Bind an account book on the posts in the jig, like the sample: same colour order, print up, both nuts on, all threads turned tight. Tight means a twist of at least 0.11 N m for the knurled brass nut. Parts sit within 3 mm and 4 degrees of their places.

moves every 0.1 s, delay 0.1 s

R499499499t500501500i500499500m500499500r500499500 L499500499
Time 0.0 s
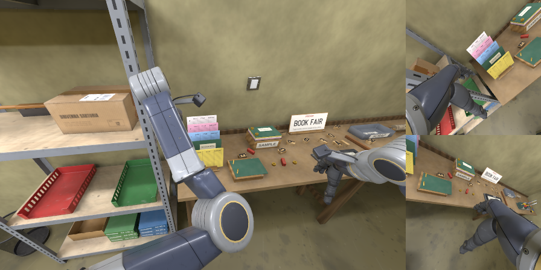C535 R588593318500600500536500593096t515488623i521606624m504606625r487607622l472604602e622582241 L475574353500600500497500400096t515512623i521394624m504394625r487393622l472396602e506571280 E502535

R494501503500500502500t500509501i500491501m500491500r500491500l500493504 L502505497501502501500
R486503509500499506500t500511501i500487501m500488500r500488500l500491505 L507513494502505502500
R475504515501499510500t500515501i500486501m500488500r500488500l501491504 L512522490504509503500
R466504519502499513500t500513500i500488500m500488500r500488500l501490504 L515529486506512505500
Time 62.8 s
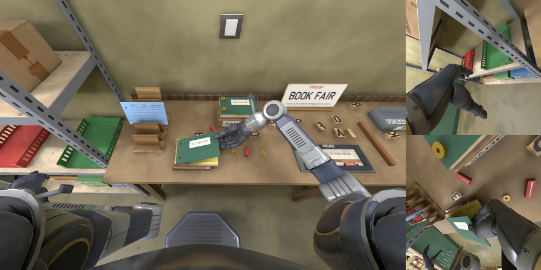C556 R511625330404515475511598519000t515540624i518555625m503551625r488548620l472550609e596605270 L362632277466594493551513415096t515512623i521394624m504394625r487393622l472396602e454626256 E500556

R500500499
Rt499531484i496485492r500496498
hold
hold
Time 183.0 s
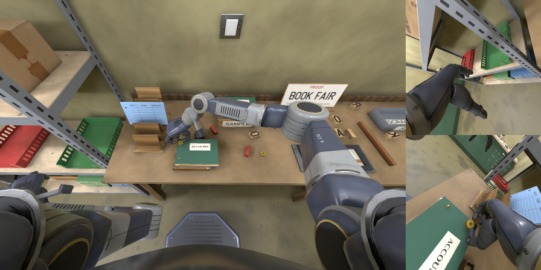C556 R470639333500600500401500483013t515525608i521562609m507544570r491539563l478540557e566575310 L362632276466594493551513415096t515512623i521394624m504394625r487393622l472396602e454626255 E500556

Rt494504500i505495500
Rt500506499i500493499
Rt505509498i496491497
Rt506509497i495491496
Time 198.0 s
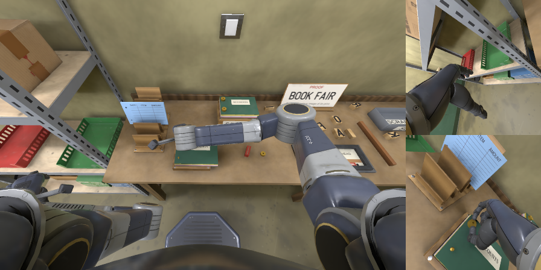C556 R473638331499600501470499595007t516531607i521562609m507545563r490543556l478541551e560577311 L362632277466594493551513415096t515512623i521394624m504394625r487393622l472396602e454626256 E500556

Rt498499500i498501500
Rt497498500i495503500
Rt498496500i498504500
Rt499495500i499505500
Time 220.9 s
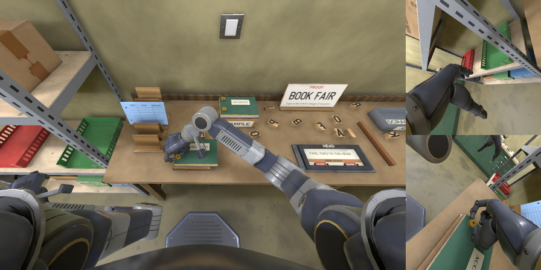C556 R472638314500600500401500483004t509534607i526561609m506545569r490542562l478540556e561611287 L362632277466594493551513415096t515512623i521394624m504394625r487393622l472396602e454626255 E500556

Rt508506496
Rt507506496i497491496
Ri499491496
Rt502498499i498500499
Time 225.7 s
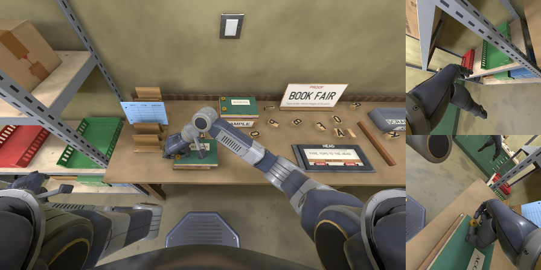C556 R472638314500600500401500483012t519529606i517567608m506545569r490542562l478540556e561611287 L362632277466594493551513415096t515512623i521394624m504394625r487393622l472396602e454626255 E500556

Rt489504500i509495500
Rt496505500i504494500
Rt502508499i498492498
Rt506509498i495491497
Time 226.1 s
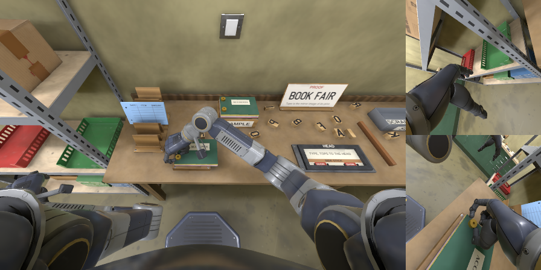C556 R472638314500600500401500483007t505532606i530562608m506545569r490542562l478540556e561611287 L362632277466594493551513415096t515512623i521394624m504394625r487393622l472396602e454626255 E500556

Rt507506498i495493497
hold
Rt507505498i495494497
Rt508505497i495494496
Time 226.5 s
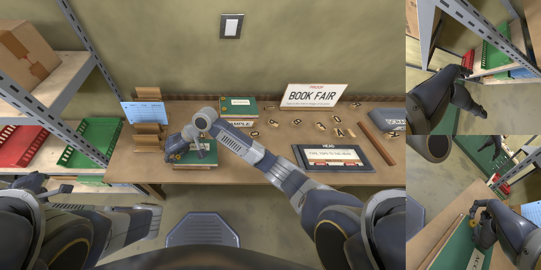C556 R472638314500600500401500483003t508534606i528559608m506545569r490542562l478540556e561611287 L362632277466594493551513415096t515512623i521394624m504394625r487393622l472396602e454626255 E500556

Rt508505497i494494497
Rt509505496i494494496
Rt508506496i494493496
Rt508506496
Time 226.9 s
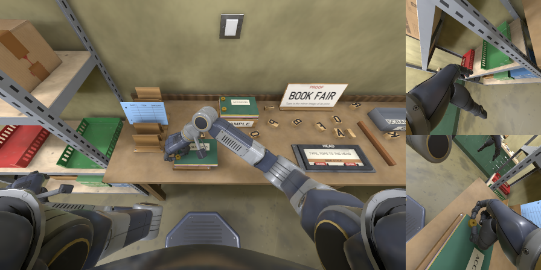C556 R472638314500600500401500483006t512533607i523563610m506545569r490542562l478540556e561611287 L362632277466594493551513415096t515512623i521394624m504394625r487393622l472396602e454626255 E500556

R500501498
Rt502499499i499500499
Rt501498499i499503499
Rt501497499i499504499
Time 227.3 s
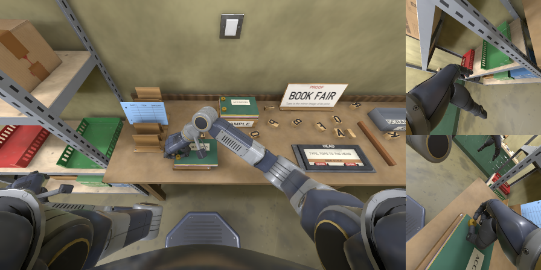C556 R472638314500600500401500483008t518531606i518563609m506545569r490542562l478540556e561611287 L362632277466594493551513415096t515512623i521394624m504394625r487393622l472396602e454626255 E500556

Rt498498500i502503500
Rt493499500i507501500
Rt488501500i511498500
Rt487503500i511495500
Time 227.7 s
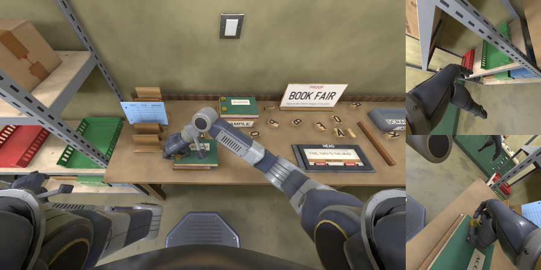C556 R472639314500600500401500483012t516529606i520567608m506545569r490542562l478540556e561611287 L362632277466594493551513415096t515512623i521394624m504394625r487393622l472396602e454626255 E500556

Rt493504500i506494500
Rt500507499i500493499
Rt505509498i495491497
Rt506509498i494491497
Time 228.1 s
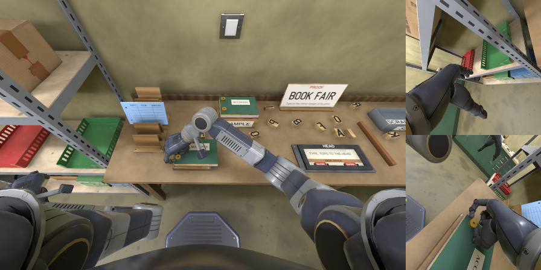C556 R472639314500600500401500483005t505533606i530561608m506545569r490542562l478540556e561611286 L362632277466594493551513415096t515512623i521394624m504394625r487393622l472396602e454626255 E500556

Rt507506499i496494498
Rt507505498i496494497
Rt508505497i495494496
Rt508505497
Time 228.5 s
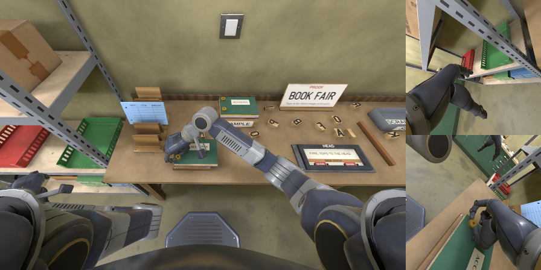C556 R472638314500600500401500483003t508534607i528559609m506545569r490542562l478540556e561611287 L362632277466594493551513415096t515512623i521394624m504394625r487393622l472396602e454626255 E500556

Rt509505496i495494496
Rt509506496i495493496
Rt509506496i495493496
hold
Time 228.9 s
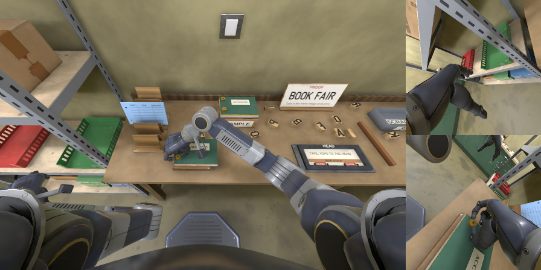C556 R472638314500600500401500483006t513533607i523563610m506545569r490542562l478540556e561611287 L362632277466594493551513415096t515512623i521394624m504394625r487393622l472396602e454626255 E500556

hold
Rt502498499i499501499
Rt501497499i498504499
Rt500497499i500504499
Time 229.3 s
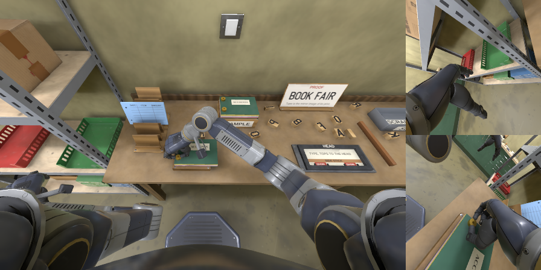C556 R472638314500600500401500483008t519531606i518563609m506545569r490542562l478540556e561611286 L362632277466594493551513415096t515512623i521394624m504394625r487393622l472396602e454626255 E500556

Rt495498500i504502500
Rt490500500i510499500
Rt487502500i512496500
Rt490504500i508495500
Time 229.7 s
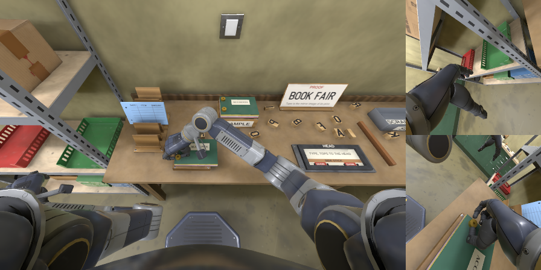C556 R472638314500600500401500483012t514528606i522567608m506545569r490542562l478540556e561611287 L362632277466594493551513415096t515512623i521394624m504394625r487393622l472396602e454626255 E500556

Rt496506500i502493499
Rt503508499i497492498
Rt507510498i495491497
Rt507506499
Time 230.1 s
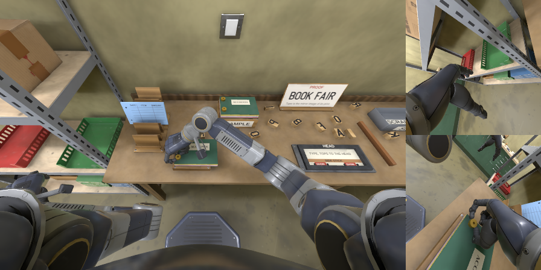C556 R472639314500600500401500483003t506534606i529559608m506545569r490542562l478540556e561611286 L362632277466594493551513415096t515512623i521394624m504394625r487393622l472396602e454626255 E500556

Rt507505498i496494497
Ri495494497
Rt508505497i494494497
Rt509505496i494495496
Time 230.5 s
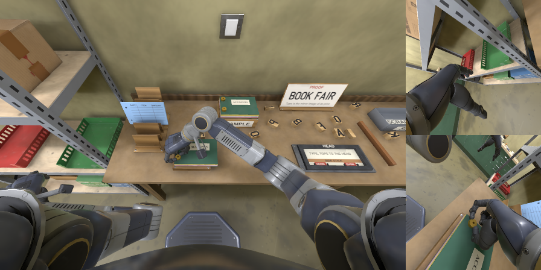C556 R472638314500600500401500483003t508534607i528559609m506545569r490542562l478540556e561611287 L362632277466594493551513415096t515512623i521394624m504394625r487393622l472396602e454626255 E500556

Rt509505496i494494496
Rt509506496i495493496
Rt507506496
Rt506507496
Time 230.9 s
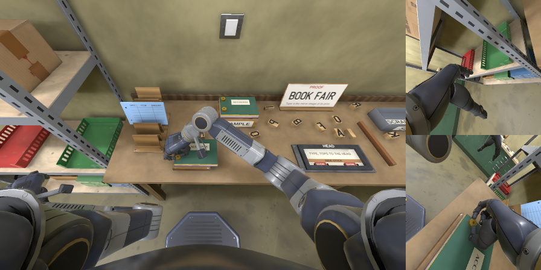C556 R472638314500600500401500483006t514533607i521563609m506545569r490542562l478540556e561611287 L362632277466594493551513415096t515512623i521394624m504394625r487393622l472396602e454626255 E500556

Rt503498499i499500499
Rt502497499i499503499
Rt501497499i499504499
Rt497498500i502503500
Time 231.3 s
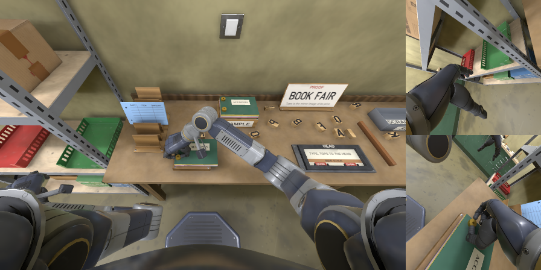C556 R472638314500600500401500483010t519530606i518564609m506545569r490542562l478540556e561611286 L362632277466594493551513415096t515512623i521394624m504394625r487393622l472396602e454626255 E500556

Rt492500500i508500500
Rt487502500i512497500
Rt488503500i511495500
Rt494504500i505494500
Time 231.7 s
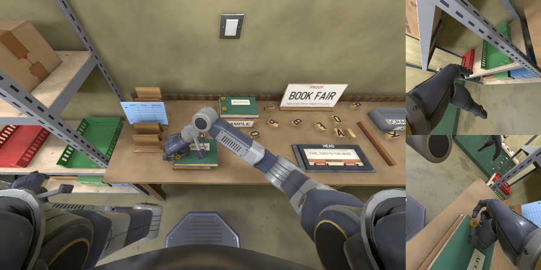C556 R472639314500600500401500483011t512529606i525566608m506545569r490542562l478540556e561611286 L362632277466594493551513415096t515512623i521394624m504394625r487393622l472396602e454626255 E500556

Rt501507499i498492498
Rt505510498i494491497
Rt507507498i495493497
hold
